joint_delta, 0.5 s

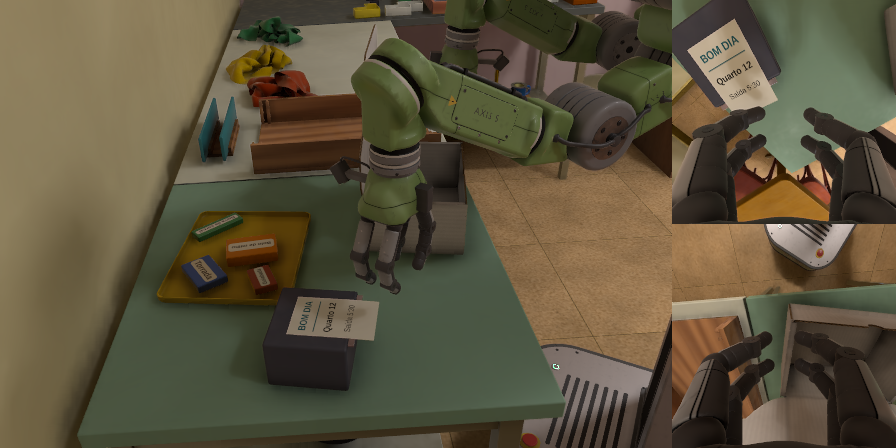R joints -35 -26 86 60 117 151 34, 407 32 140, 9 5 -99, -48 88 0, 24, tips 18 -20 147, 18 20 147, -18 20 147, -18 -20 147. L joints 53 -28 88 58 75 -165 106, 306 496 135, 0 0 -100, -12 -99 0, 42, tips 18 29 147, 18 -29 146, -18 -29 146, -18 29 146. Torso joints 689. Base. Camera 37 1076 615, 44 -72 -54, -87 -49 -5

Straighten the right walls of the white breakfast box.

R504489504508501501497499t500500500i500500500m500500500r500500500 L499486510507501498503501t500500500i500499501m500499501r500501501 B526570429
